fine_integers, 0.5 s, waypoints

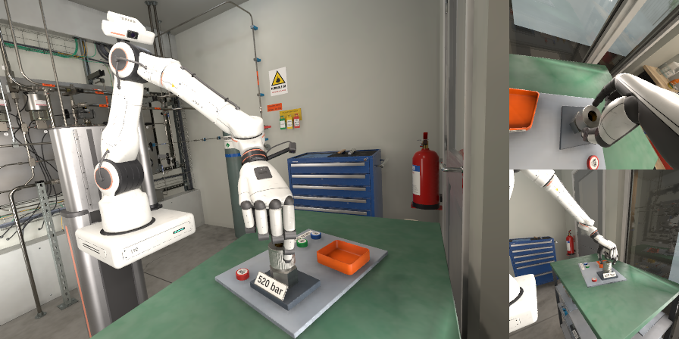R 630 61 113, 2 1 -100, 73 -68 0, 39, tips 21 25 177, 22 108 178, 9 62 105, -14 57 94, -30 56 85. Base. Camera 915 -379 364, -60 79 -14, 80 59 -10
63009,6092,11330,-28755,-12541,-309,3890,2123,2467,17691,2183,10821,17798,902,6153,10500,-1427,5682,9397,-3038,5558,8462,0,0,0

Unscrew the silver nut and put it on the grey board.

62843,6056,11206,-31263,2836,-88,3943,2128,2428,17691,2185,10858,17797,903,6194,10338,-1436,5678,9408,-3024,5542,8384,-34,-35,0
